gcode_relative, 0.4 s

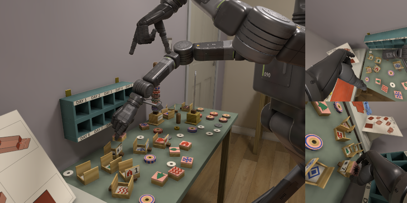R 653 -139 92, 39 -20 -90, 45 89 0, 25, tips 15 19 124, 15 72 125, 6 45 63, -10 42 56, -22 42 51. L 541 21 450, 0 0 -100, -100 0 0, 72, tips 15 12 123, 15 -105 124, 6 -43 74, -10 -40 66, -21 -39 59. Base. Camera 641 731 499, -14 -95 -29, -99 15 -1

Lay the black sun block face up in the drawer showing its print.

T1 G91 G1 X19.5 Y3.4 Z-4.8 A0.1 B0.1 C1.3 S9.9
T2 G91 G1 X0.0 Y0.0 Z0.0 A0.0 B0.0 C0.0 S71.6
